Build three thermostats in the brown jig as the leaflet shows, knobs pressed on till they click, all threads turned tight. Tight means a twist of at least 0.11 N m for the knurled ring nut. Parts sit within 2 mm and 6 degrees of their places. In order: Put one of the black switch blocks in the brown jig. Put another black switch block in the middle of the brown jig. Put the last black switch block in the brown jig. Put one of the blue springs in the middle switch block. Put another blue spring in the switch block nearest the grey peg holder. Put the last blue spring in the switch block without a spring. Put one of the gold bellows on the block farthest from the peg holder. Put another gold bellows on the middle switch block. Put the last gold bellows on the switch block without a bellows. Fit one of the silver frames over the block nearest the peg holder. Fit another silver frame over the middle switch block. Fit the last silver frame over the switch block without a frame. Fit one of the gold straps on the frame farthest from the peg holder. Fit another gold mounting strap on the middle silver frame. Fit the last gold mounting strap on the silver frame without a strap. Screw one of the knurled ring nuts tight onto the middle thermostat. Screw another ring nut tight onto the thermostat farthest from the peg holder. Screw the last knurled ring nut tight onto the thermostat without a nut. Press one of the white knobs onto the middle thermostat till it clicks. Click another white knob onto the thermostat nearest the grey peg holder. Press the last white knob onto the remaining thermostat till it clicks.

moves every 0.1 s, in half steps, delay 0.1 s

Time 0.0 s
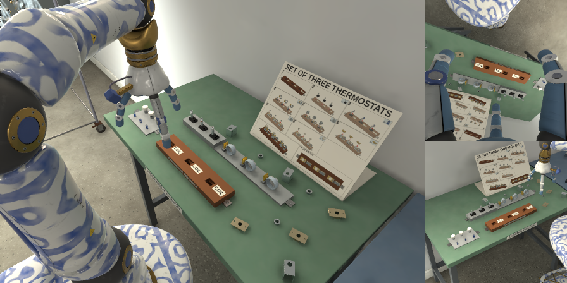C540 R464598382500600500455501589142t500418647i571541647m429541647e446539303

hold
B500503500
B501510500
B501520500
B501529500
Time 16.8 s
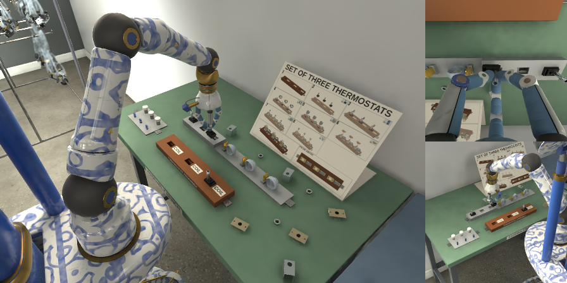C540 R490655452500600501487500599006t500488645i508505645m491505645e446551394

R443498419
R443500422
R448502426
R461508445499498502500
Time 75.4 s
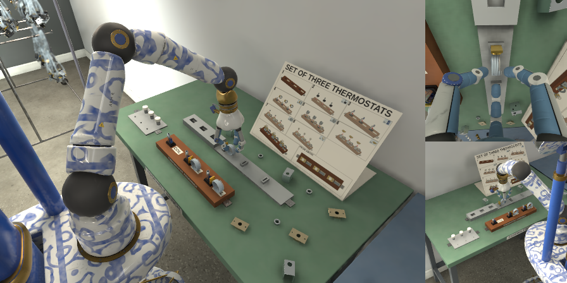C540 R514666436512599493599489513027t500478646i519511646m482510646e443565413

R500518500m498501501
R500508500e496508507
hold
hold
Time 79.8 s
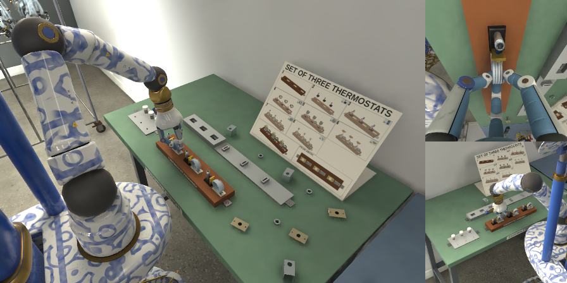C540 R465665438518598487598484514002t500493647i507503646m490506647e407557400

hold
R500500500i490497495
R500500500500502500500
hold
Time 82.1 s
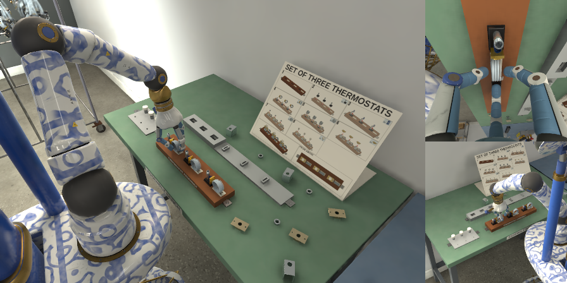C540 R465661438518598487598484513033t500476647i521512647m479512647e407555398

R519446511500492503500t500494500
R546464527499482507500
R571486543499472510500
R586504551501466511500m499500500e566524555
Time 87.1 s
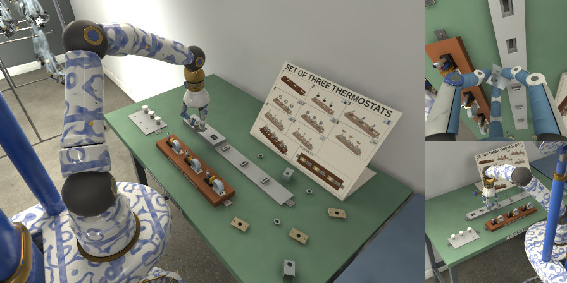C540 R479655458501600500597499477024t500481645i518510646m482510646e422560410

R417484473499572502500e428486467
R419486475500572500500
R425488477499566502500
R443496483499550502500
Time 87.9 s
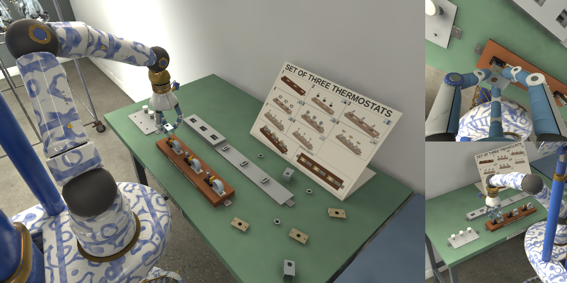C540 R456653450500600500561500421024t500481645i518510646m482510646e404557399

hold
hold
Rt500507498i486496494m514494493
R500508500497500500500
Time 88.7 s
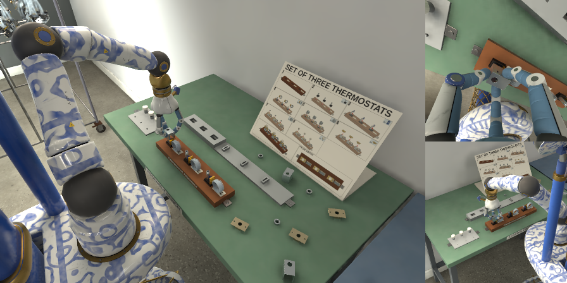C540 R456659450500600495560496420024t500481646i517511646m482510646e404561404

hold
R500502500t500506497m515495493
hold
hold
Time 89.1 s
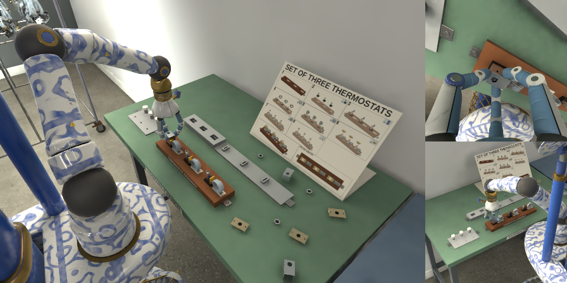C540 R457661450500600495560496420024t500481646i517511646m482511646e404561405

hold
hold
R499500502502500501500
R499502502
R500504500
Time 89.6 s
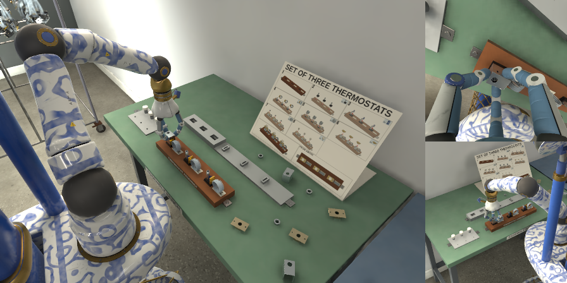C540 R456661451500600496560497420024t500481645i517511646m482511646e404561405

R500508500
R500510500
hold
R501502498
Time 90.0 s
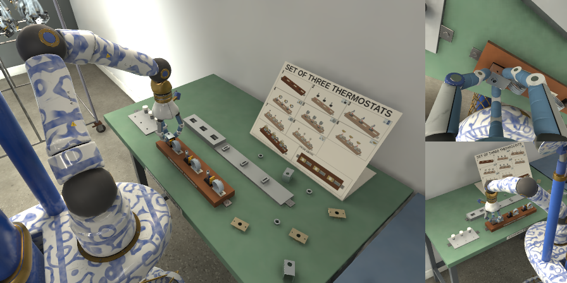C540 R456663451500600496560497420024t500481645i517511646m482511646e404562406

hold
hold
hold
R500504500
R500508500t500504498i489497495m512496494
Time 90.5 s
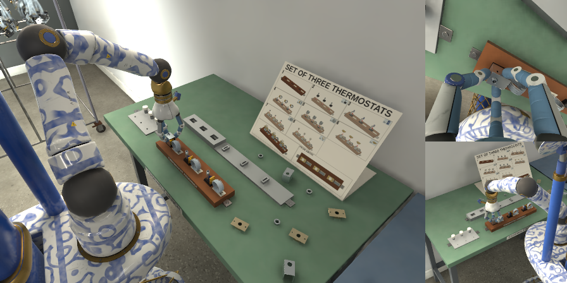C540 R456663451500600496560497420024t500481645i517511646m482511646e404562406

R500506500t500501500i496499499m504499499
Rt500499500i501500500m499500500
Ri501501500m499500500
Rt500498500i501501500m499501500
Rt500497500i502501500m499501500
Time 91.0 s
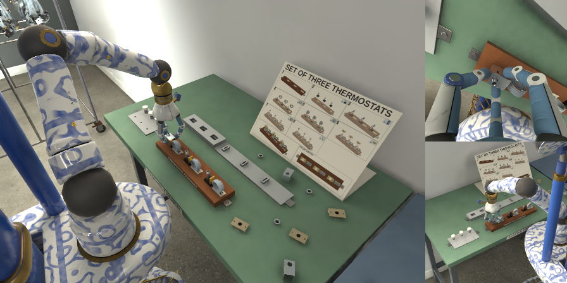C540 R456664451500600496560497420028t500479646i519511646m480511646e404562406

Rt500495500i504503500m496503500
Rt500495500i504502500
Rt500496501
hold
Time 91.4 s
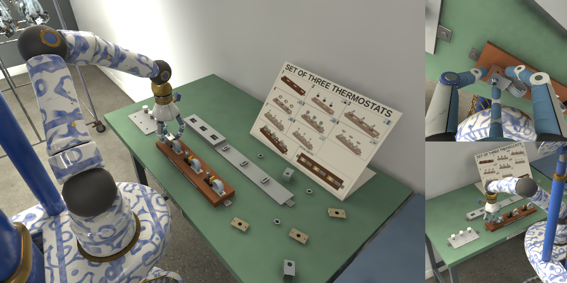C540 R456664451500600496560497420039t500473646i523514646m476514646e404562406

hold
Rt500499500i501500500
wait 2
R500478500t500498500i502501500m498501500e495496493
R505456497500496500500e499486483
R534450485500480500500e521476481
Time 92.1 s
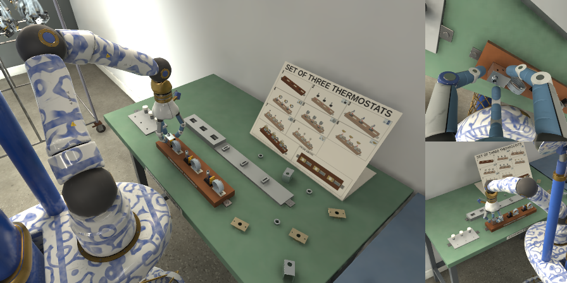C540 R457660450500600496561497421043t500471646i525514646m475515646e404561404

R567458471500464503500
R591478462500454503500
R602496456500448500500
R603506454500444500500
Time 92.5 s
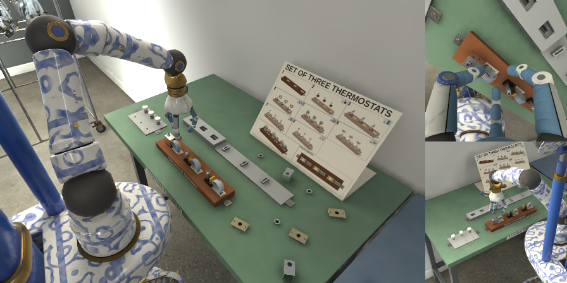C540 R475654443499600497583499445044t500470647i526515647m474515646e417556403

R600508455500444500500
R604508453500444500500
R603508454500444500500e573508508
R602508456502444501500e573512508
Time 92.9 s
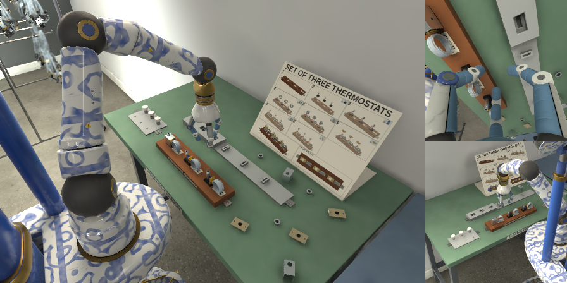C540 R497656434500600497599500484044t500470647i526515647m474515646e434556404

R602508456502444501500
R602508453500444500500
R600510455501444498500
R599510456501446498500
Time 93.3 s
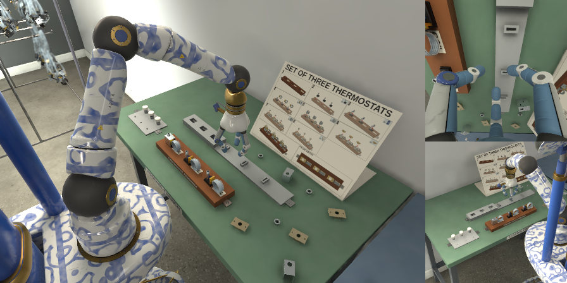C540 R519658424499600498597501526044t500470647i526515647m474515646e451559404

R602508456500446500500
R602508456500444500500
R600510455503444500500e578534483
R599510456503446500500
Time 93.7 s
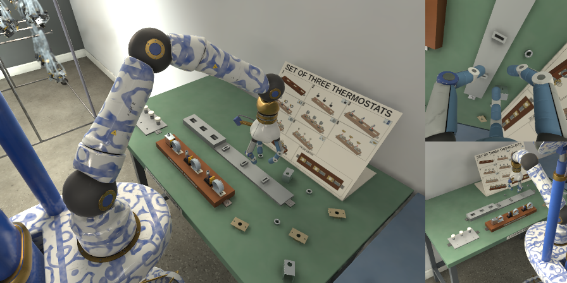C540 R541660415499600499578501563044t500470647i526515647m474515646e469566401

R594512459501450498500
R570514468501460498500
R544516480501474498500
R521510491501488498500
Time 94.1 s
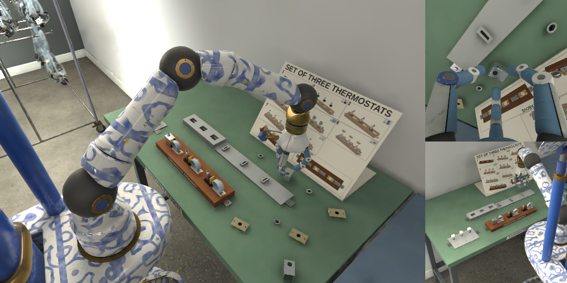C540 R557663409499600500556501583044t500470647i526515647m474515646e483574396

hold
hold
hold
hold
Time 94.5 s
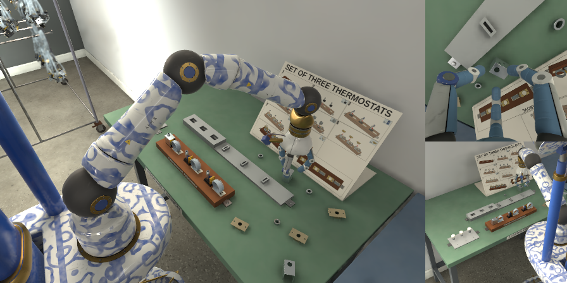C540 R558663408500600500555500583044t500470647i526515647m474515646e483574396

hold
R499510504500502500500
R498520509500504500500t500502500i498499500m502499500
R498522509500504500500t500503499i497498499m503498499
R498520506t500506498i492496497m508495497
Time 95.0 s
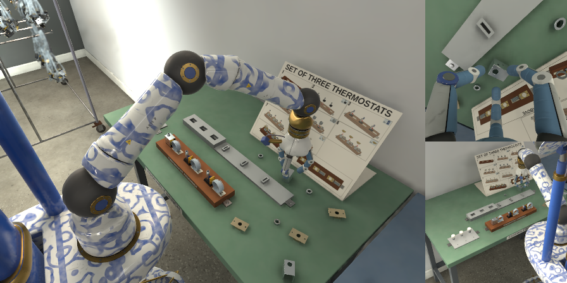C540 R558666410500600500557500582042t500471646i525514646m475515646e484575397

R499518502t500501500i499500500m501499500
R498514499t500503499i496498499m504498499
R498508499t500498502i503502502m497502502
Rt500498501
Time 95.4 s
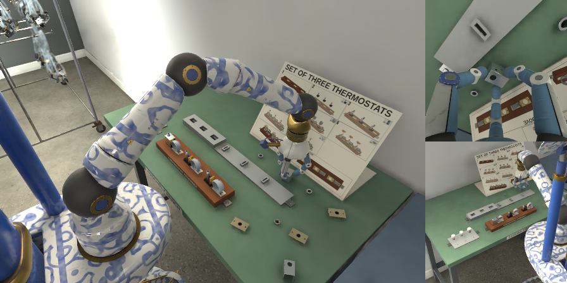C540 R557670410500600500557500582033t500475645i521512645m479512645e484576398

R500500500
Rt500503500i498499500m502499500
Rt500505500i496497500m504497500
Rt500505500i496497500m504497500
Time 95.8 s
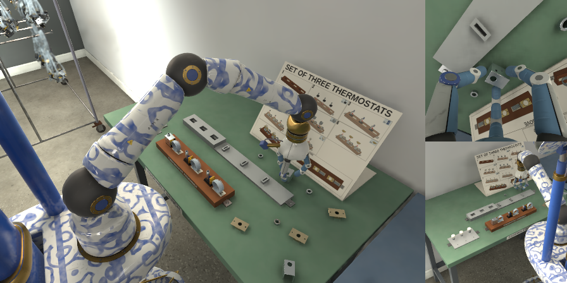C540 R557670410500600500557500582036t500475647i522513647m478513647e484576398

Rt500505500i496497500m504498500
Rt500502499i498499499m502499499
Rt500505498i493496497m507496497
Rt500508496i488493494m512493494
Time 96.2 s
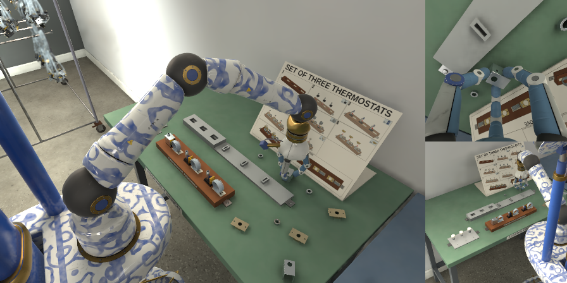C540 R557670410500600500557500582027t500479646i519510646m481511646e484576398

Rt500510496i487493494m514493494
Rt500509496m513493494
hold
Ri487494494m512494494
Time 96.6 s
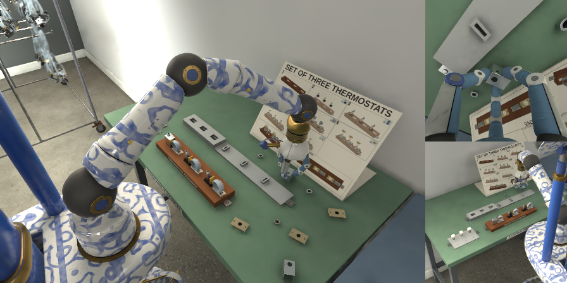C540 R557670410500600500557500582024t500481645i518509646m482510646e484576398

hold
hold
R487484502500510500500
R469470508500520500500
R441464513501538498500
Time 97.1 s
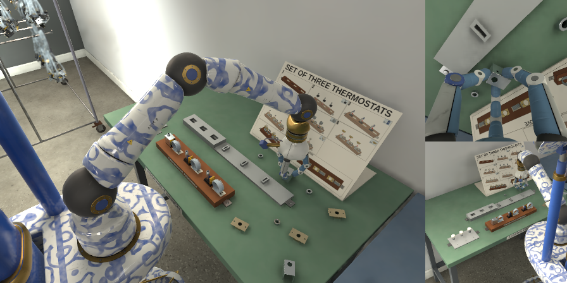C540 R555668410500600500561500579024t500481645i518509646m482510646e481573398

R418470519500554500500e424452521
R402474521500564500500
R400478524500568500500
R399480521500568500500
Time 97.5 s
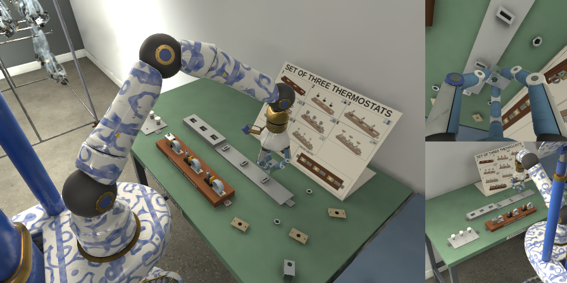C540 R537662414501600501588499548024t500481645i518509646m482510646e463562401

R399482521500566503500
R398482523500568503500
R399482521502568501500e412472498
R398480523502568501500e412474492
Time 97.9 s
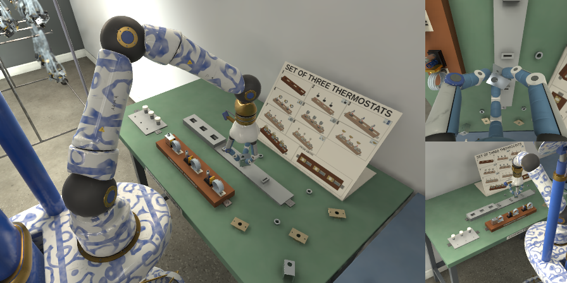C540 R515658418501600501600499500024t500481645i518509646m482510646e445555401

R397480524502568501500
R400482524500566503500
R401482523500566503500
R401482523502566501500t500507497i486495494m513495494
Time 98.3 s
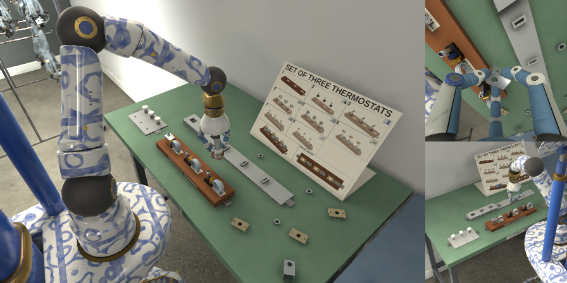C540 R493655423501600501587500451024t500481645i518509646m482510646e426550395

R408486521502560501500e422496477
R429496515502546501500
R455504512502530501500
R480504504499514502500
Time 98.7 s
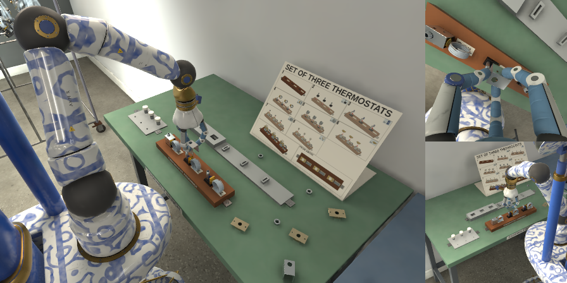C540 R476653426501600502562501422024t500481645i518510646m482510646e413550391

R493502502499504502500
hold
hold
R500516500497496500500
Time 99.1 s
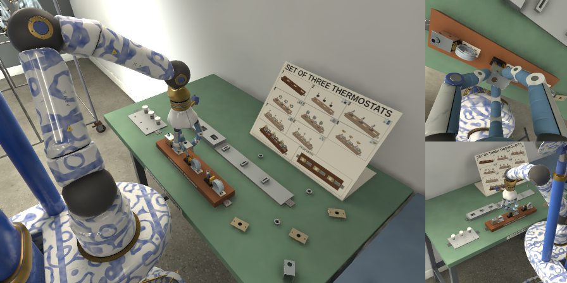C540 R474653427501600501559501419024t500481645i518510646m482510646e413550392

R500532500494494498500
R500540500
R498536499
R501522498500500500500
